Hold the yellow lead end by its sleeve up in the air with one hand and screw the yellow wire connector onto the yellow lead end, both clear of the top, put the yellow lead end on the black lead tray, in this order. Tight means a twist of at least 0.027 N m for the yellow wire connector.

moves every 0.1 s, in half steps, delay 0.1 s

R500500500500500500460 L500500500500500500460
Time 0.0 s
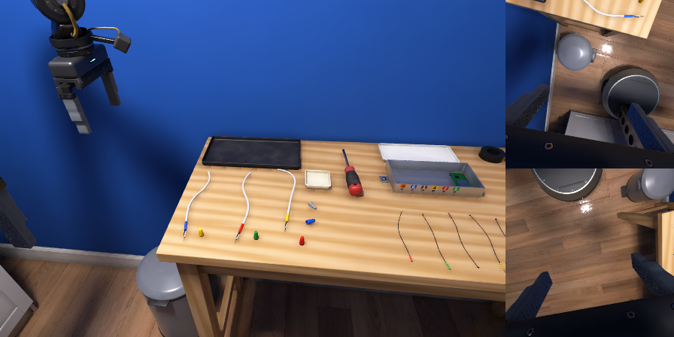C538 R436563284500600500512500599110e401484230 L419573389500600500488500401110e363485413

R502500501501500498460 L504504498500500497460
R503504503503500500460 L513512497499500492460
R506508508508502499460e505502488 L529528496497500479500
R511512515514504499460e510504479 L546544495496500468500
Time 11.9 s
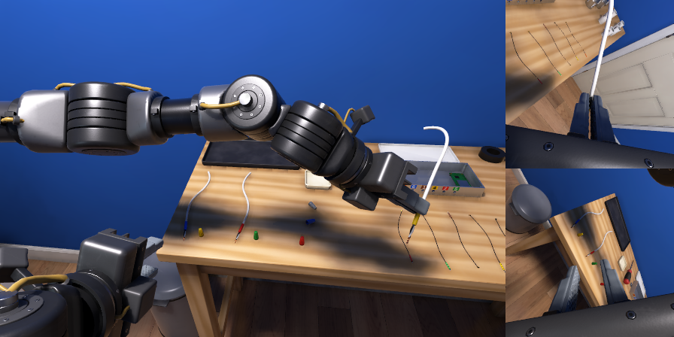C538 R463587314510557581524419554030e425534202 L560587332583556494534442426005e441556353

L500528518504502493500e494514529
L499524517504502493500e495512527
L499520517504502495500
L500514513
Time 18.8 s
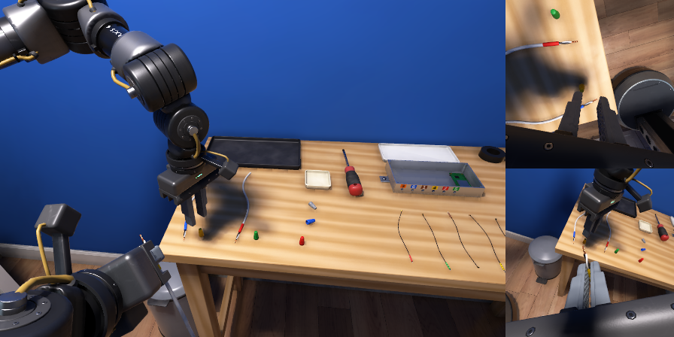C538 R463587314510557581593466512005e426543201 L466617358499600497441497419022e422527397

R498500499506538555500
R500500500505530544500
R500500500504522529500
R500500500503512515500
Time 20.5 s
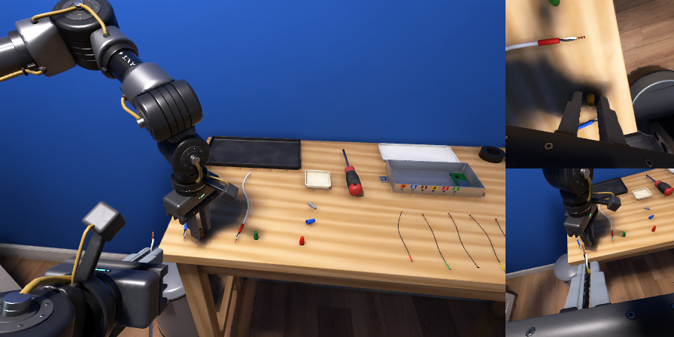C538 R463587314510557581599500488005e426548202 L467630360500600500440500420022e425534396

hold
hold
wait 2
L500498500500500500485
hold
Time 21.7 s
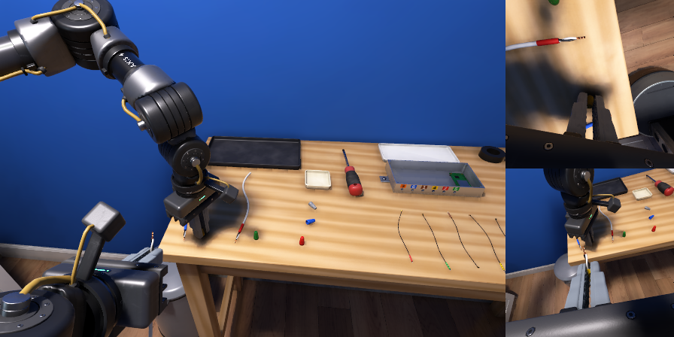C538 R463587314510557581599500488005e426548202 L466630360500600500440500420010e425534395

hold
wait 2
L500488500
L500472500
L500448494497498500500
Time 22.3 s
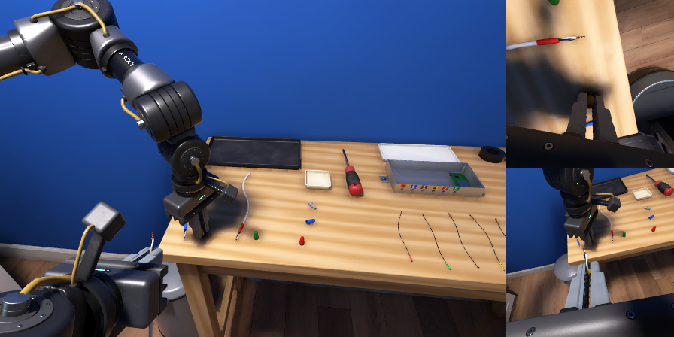C538 R463587314510557581599500488005e426548202 L466628360500600500440500420010e424532396

L499428486493492502500
L497406469486482504500
L496394455479472506500
L495392441471462510500e480460512
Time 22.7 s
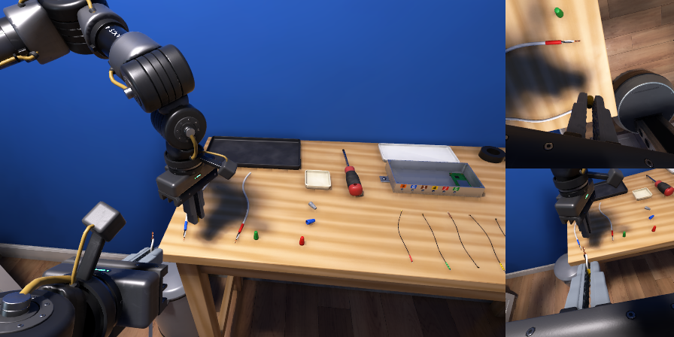C538 R463587314510557581599500488005e426548202 L466607353498599488453489413010e421525398

L494392430466456513500e480464512
L495394425463454516500e481462507
L495392422463454519500e481468507
L496394424464456522500e488482505
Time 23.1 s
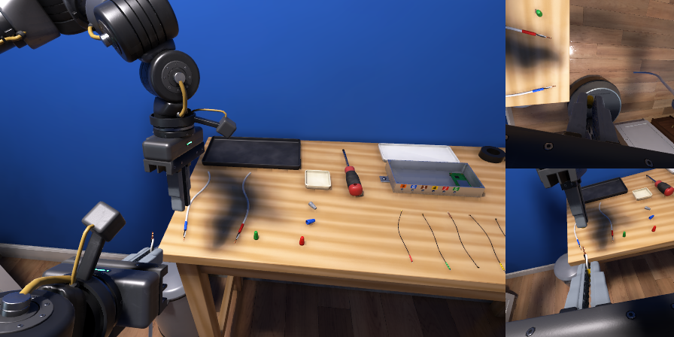C538 R463587314510557581599500488005e426548202 L465589340496594466481466408010e417517399

L496398424465458523500e492494506
R500498500 L496420434471466522500e499506504
L495448444476474519500
L496478458484484513500
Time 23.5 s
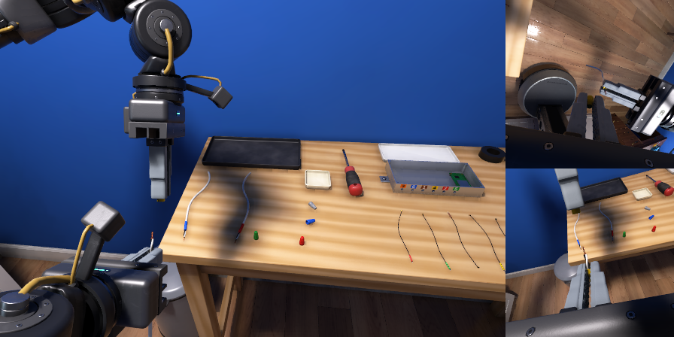C538 R463587314510557581599500488005e426548202 L464571325493583445511446417010e417518400

L497498469492492506500
L497510482
L499510489
L500506494498500499500
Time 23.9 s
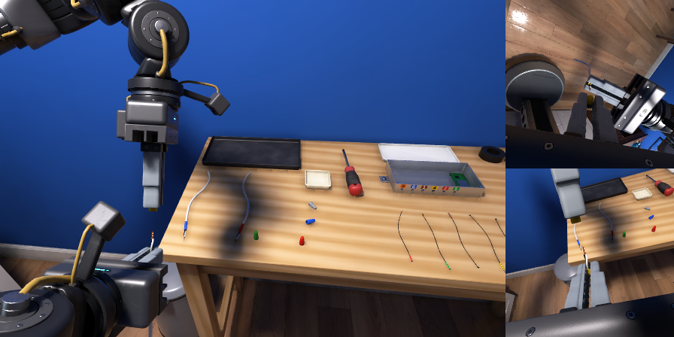C538 R463587314510557581599500488005e426548202 L464572322493582444514445418010e418520400

hold
hold
hold
L500502497
L498508493
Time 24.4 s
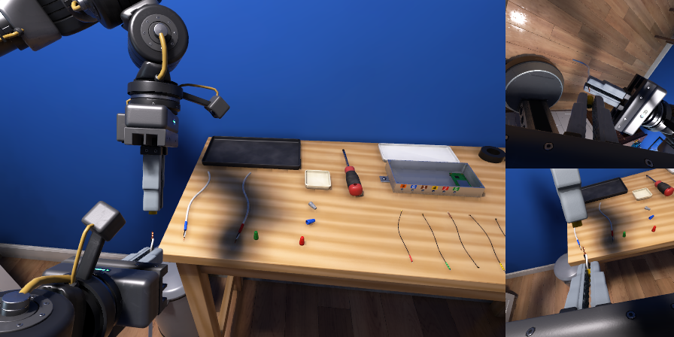C538 R463587314510557581599500488005e426548202 L464573321493582443514444418010e418520400

L496516489
L497520487
L499518486
L497516487
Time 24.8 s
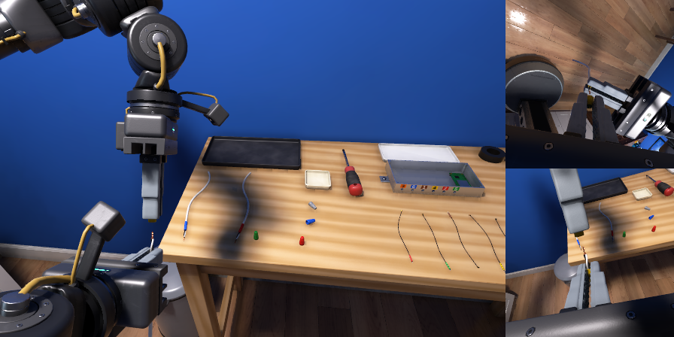C538 R463587314510557581599500488005e426548202 L463576319493582443514444418010e419522399

L498514490
L499512492
L499512492
L499512492
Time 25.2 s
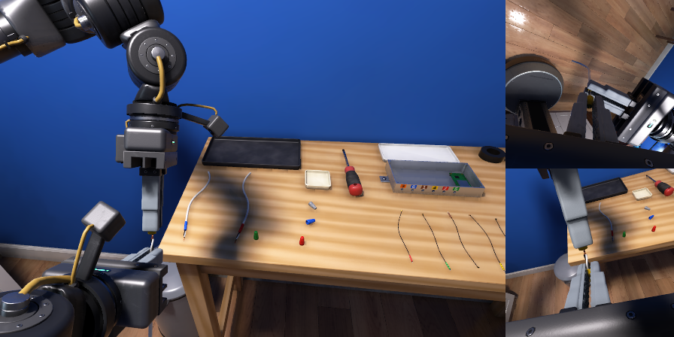C538 R463587314510557581599500488005e426548202 L463579317493582443514444418010e420524399

L498508493
L498504496500504497500
L500502497497518487500
L498502499496538473500
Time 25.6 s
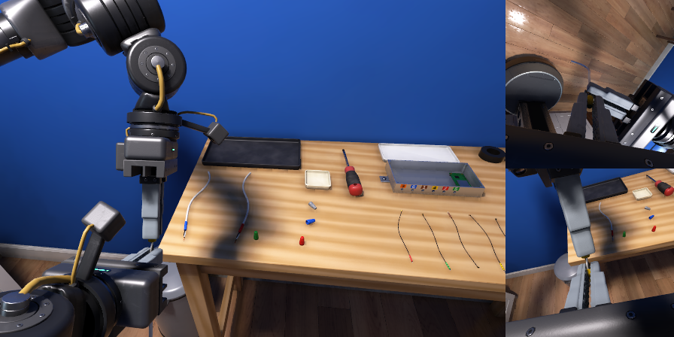C538 R463587313510557581599500488005e426548201 L463580316493582443508444418010e420525398

L498500499495564456500
L498500499494584442500e497482497
L498500499493594434500
L498500499491598433500
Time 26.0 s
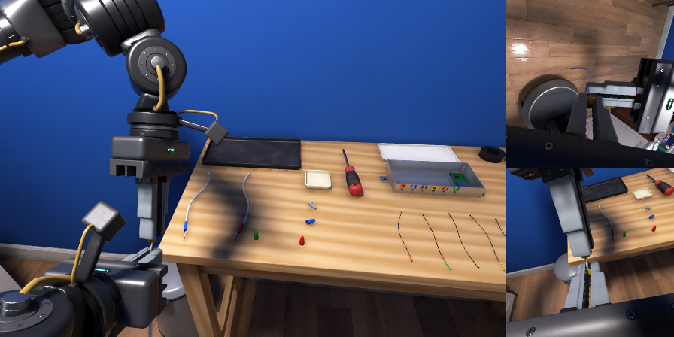C538 R463587313510557581599500488005e426548202 L463580316493582443446449433010e420522398

L498502499493596434500
L500502500493596434500e495480496
L500502500493596434500
L498500499493596434500
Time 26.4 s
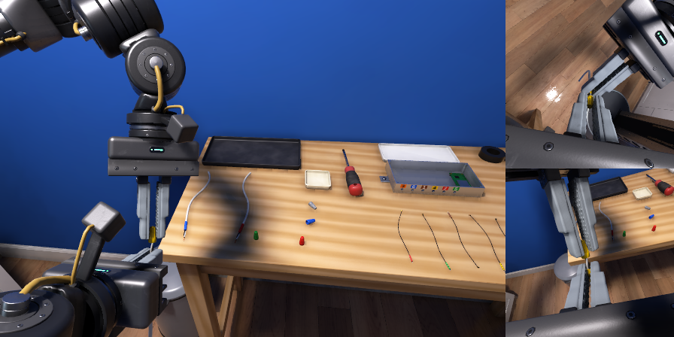C538 R463587314510557581599500488005e426548202 L463581316493582443404479482010e419519398

L498500499493596434500
L498500499491596433500e495482496
L500502500491596433500
L498502499493596434500
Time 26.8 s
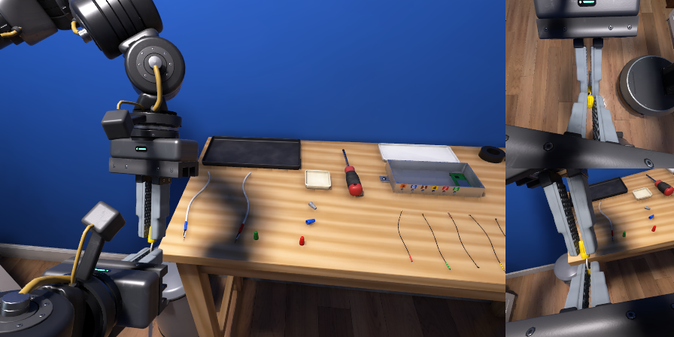C538 R463587314510557581599500488005e426548202 L463580316493582443415526547010e418515398

L498502499493596434500e496480492
L500500497493594434500
L501500498493594434500
L498500499491596433500
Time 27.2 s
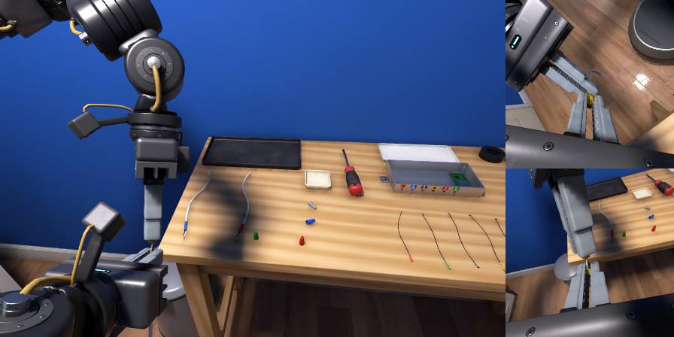C538 R463587313510557581599500488005e426548201 L463581316493582443481555581010e417512396

L500500500491596433500
L498502499491596433500
L500500497491596433500e501500498
L500500497491598433500e503504500
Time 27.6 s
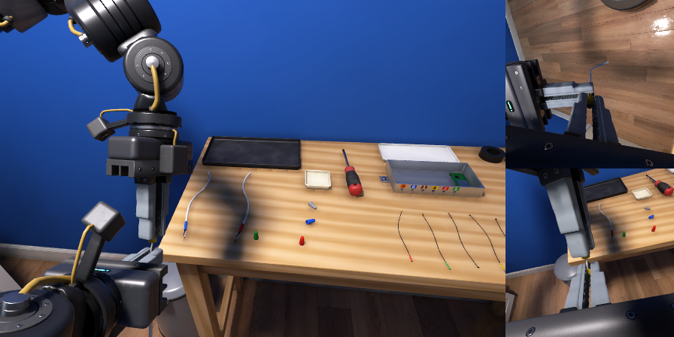C538 R463587313510557581599500488005e426548201 L463581316493582443567546558010e416510396

L501500498493596434500
L500502500493596434500e503504500
L498500499491596433500
L498502499491596433500e502508504
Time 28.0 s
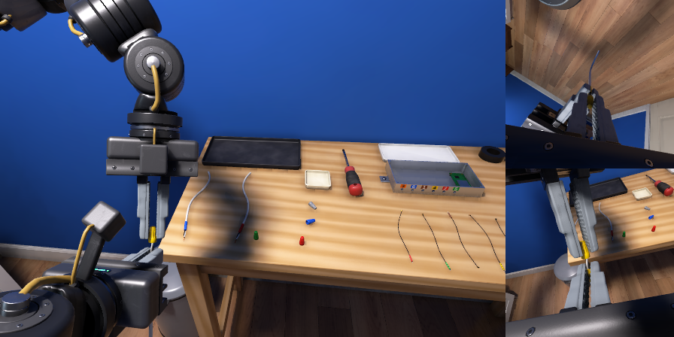C538 R463587313510557581599500488005e426548201 L463581316493582443599512505010e417510396

L498500499491596433500
L500500497492592435500
L500500497493578447500
L500500497497558461500
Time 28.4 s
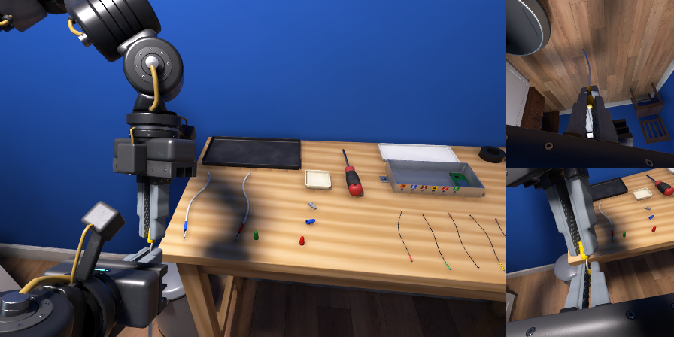C538 R463587314510557581599500488005e426548201 L463581316493582443577467445010e416509396

L498500499497532479500
hold
hold
hold
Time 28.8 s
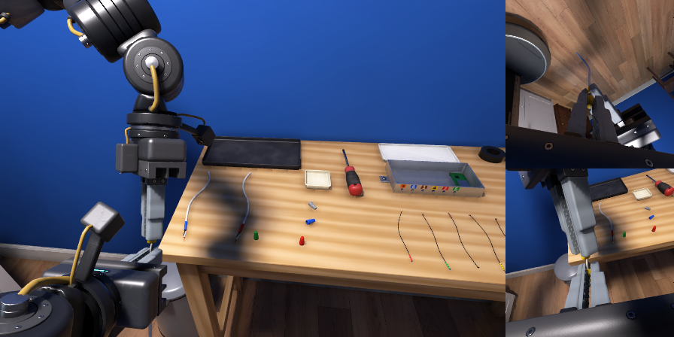C538 R462587314510557581599500488005e426548201 L463581316493582443559457431010e416508395

hold
hold
hold
hold
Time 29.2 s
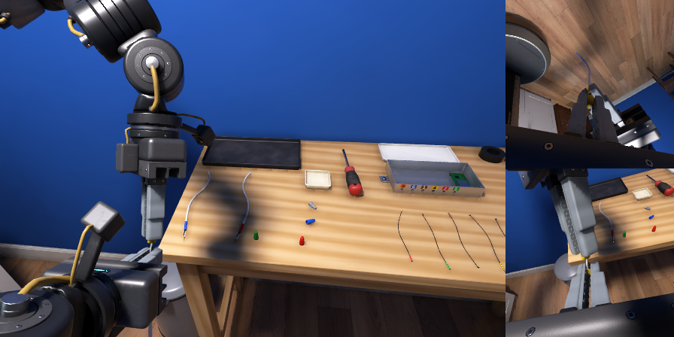C538 R462587313510557581599500488005e426548201 L463581316493582443559457432010e416508395

L500502500500500500508
hold
hold
hold
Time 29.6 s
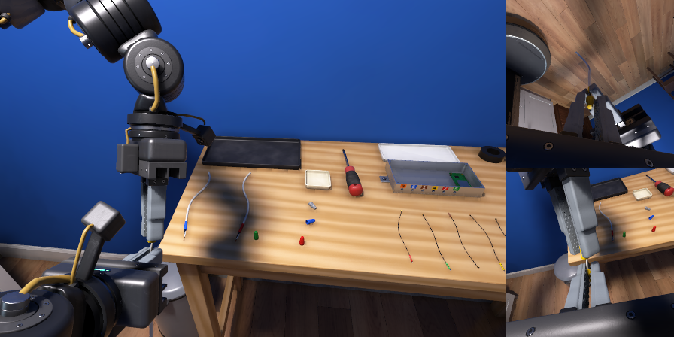C538 R463587314510557581599500488005e426548202 L463581316493582443559457431018e416508395

L500498500500494503500
L500498500501480514500
L498500499505460528500
L500500500507436545500
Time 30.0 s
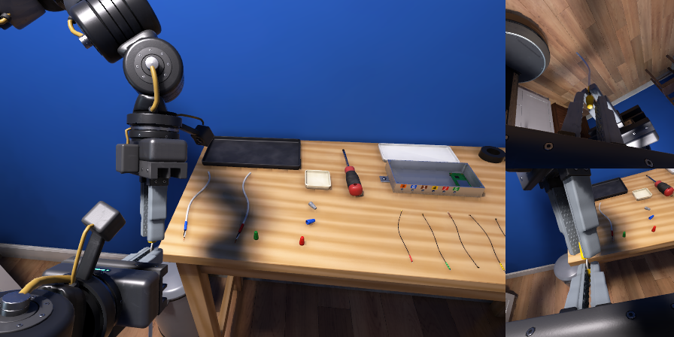C538 R463587314510557581599500488005e426548202 L463581316493582443567462437018e416509395

L500500500506416558500
L500500500507408563500
L498500499507406566500
L498498499509404567500e503512503
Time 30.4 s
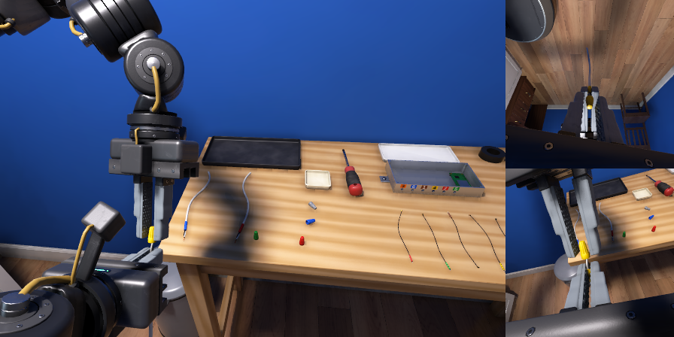C538 R463587314510557581599500488005e426548202 L463581316493582443599499486018e417513397

L500500500508406565500
L500498500508406565500
L500500500507404566500
L500500500507406566500
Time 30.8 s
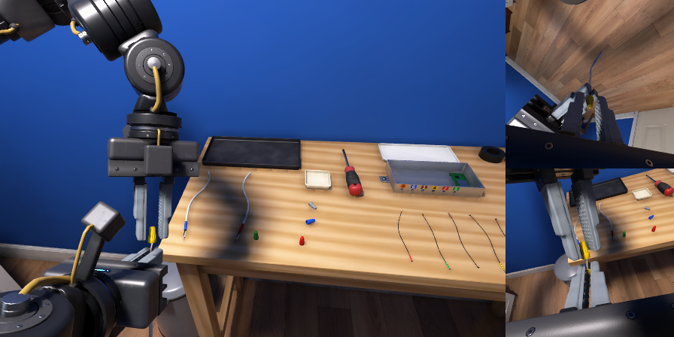C538 R463587314510557581599500488005e426548202 L463581316493582443577541549018e418516398

L500500500507404566500
L500498497508406565500e503508500
L498500499508406565500
L498498499507406566500
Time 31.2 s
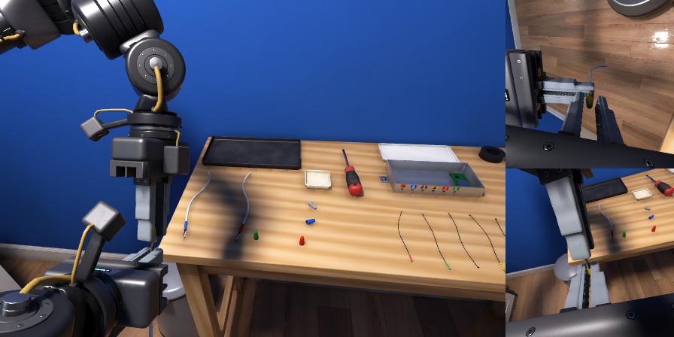C538 R463587314510557581599500488005e426548202 L463581316493582443506557582018e419519398

L500500500507406566500
L500500500507406566500
L500500500509406567500
L500500500509406567500e504508498
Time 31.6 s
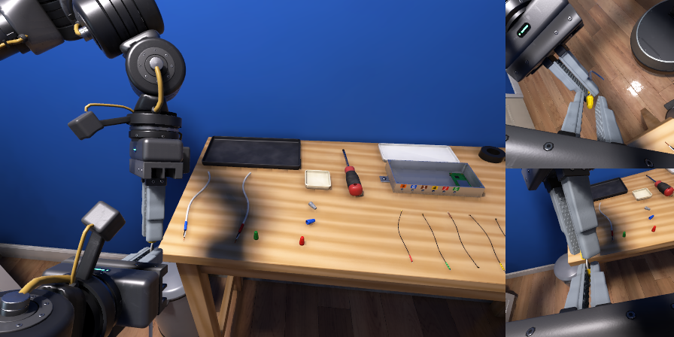C538 R463587314510557581599500488005e426548202 L463581316493582443432538562018e420523398

L500500497508406565500
L498500499508406565500
L499500502508406565500
L500500500507406566500
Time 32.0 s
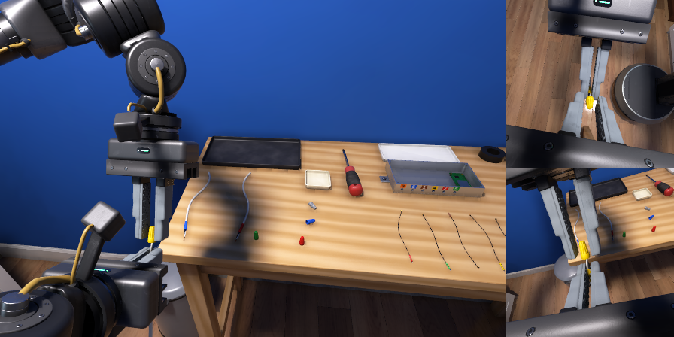C538 R463587314510557581599500488005e426548202 L463581316493582443401489496018e421526398

L500500500507406566500
L498500499507406566500e503510500
L500500500509404567500
L500500500508406565500
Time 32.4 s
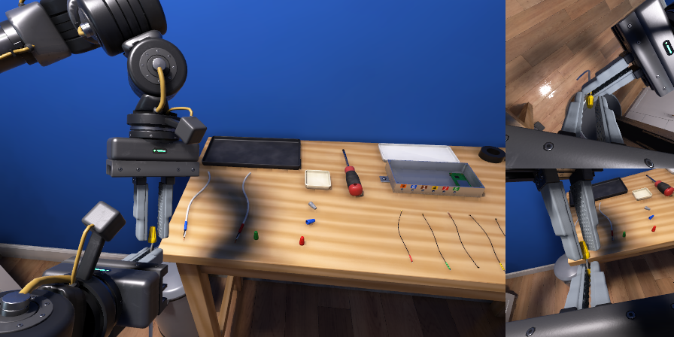C538 R463587314510557581599500488005e426548202 L463581316493582443430455444018e422529398

L500500500507410563500
L500498500504428551500
L498500499505446538500
L498500499503472518500
